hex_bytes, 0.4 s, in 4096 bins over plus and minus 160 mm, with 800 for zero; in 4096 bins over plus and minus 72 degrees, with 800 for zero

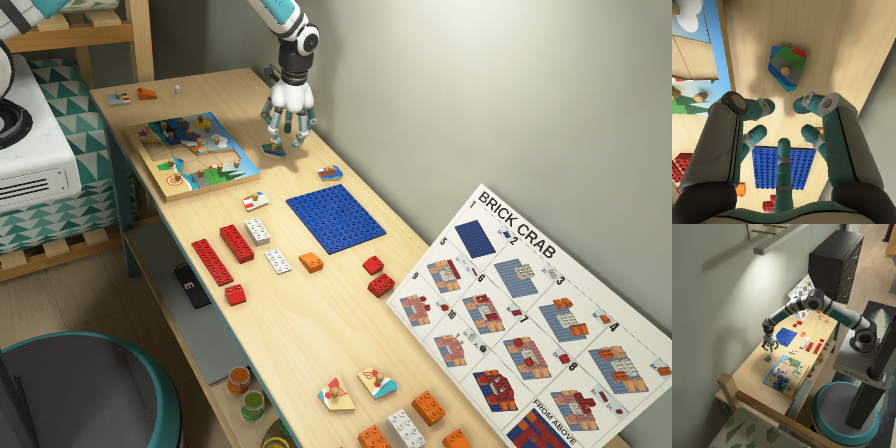R -5 704 1080, 0 100 0, 96 0 -28, 46, tips 0 -31 147, 30 -10 147, 19 25 147, -18 26 147, -30 -10 146. Base. Camera 792, 11 67 74, 99 -16 0

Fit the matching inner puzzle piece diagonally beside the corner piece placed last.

88D75D84D8007FE80DC508008418007BF81B8017DF7D18018277CE80183180E7FF800800800
